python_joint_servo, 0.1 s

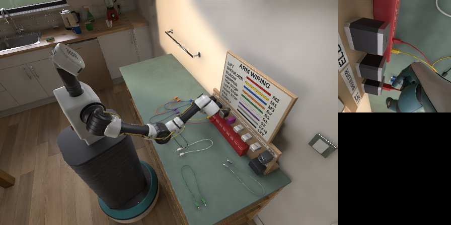R joints 50 19 68 54 -89 137, 690 -257 181, 67 74 -10, -15 0 -99, 14, tips 14 26 124, 15 68 126, 7 43 73, -10 41 65, -21 40 59. Torso joints 350. Base. Camera -30 -841 1039, 39 57 -72, 79 -61 -6
arm.servo_j([0.875, 0.336, 1.184, 0.947, -1.557, 2.390])
arm.gripper.move(0.014)
arm.move_thumb(0.014, 0.026, 0.124)
arm.move_index(0.015, 0.068, 0.126)
arm.move_middle(0.007, 0.043, 0.073)
arm.move_ring(-0.010, 0.041, 0.065)
arm.move_little(-0.021, 0.040, 0.059)
torso.move(0.350)
base.move(0.000, 0.000, 0.000)

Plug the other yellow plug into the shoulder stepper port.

arm.servo_j([0.846, 0.394, 1.319, 1.021, -1.618, 2.437])
arm.move_thumb(0.015, 0.026, 0.124)
arm.move_index(0.015, 0.067, 0.126)
arm.move_middle(0.006, 0.043, 0.074)
arm.move_ring(-0.010, 0.041, 0.066)
arm.move_little(-0.021, 0.039, 0.060)
